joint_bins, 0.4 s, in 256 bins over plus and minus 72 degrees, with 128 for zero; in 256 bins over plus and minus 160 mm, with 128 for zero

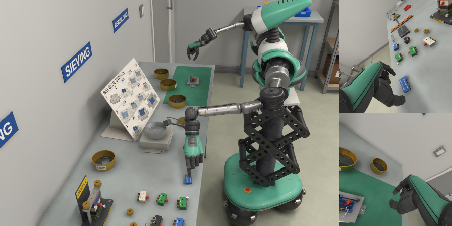R joints 117 78 -109 126 50 -73 70, 501 -318 129, 10 -11 -99, 95 -29 12, 7, tips 15 32 124, 16 63 125, 6 44 74, -10 40 66, -21 39 59. L joints 106 85 -108 80 54 -86 99, 418 681 63, 0 2 -100, 17 -99 -2, 43, tips 15 -7 125, 15 -86 125, 6 -43 74, -10 -40 66, -22 -40 59. Torso joints 237. Base. Camera 325 1653 953, 14 -83 -54, -99 -16 -2

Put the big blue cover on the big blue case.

128 128 128 128 128 128 128 19 128 128 128 128 128 128 128 128 128 128 128 128 128 128 128 121 125 125 122 130 138 130 112 128 128 128 128 128 128 128 128 128 128 128 128 128 128 128 128 128 128 128
